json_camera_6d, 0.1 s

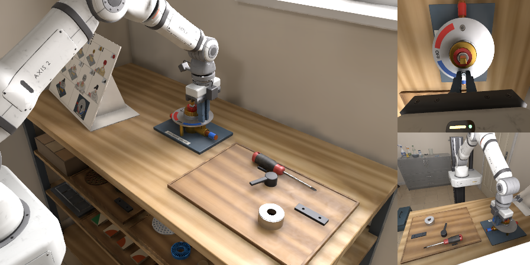R 15 -49 1156, 1 85 53, 65 -41 64, 9. Base. Camera 639, -1 -85 -52
{"arm": {"position": [0.015, -0.049, 1.156], "rotation": [-0.757, -0.338, 0.559, 0.653, -0.408, 0.638], "gripper": 0.009}, "base": [0.000, 0.000, 0.000]}

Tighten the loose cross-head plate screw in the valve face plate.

{"arm": {"position": [0.016, -0.050, 1.156], "rotation": [-0.493, -0.456, 0.741, 0.870, -0.273, 0.411], "gripper": 0.000}, "base": [0.000, 0.000, 0.000]}
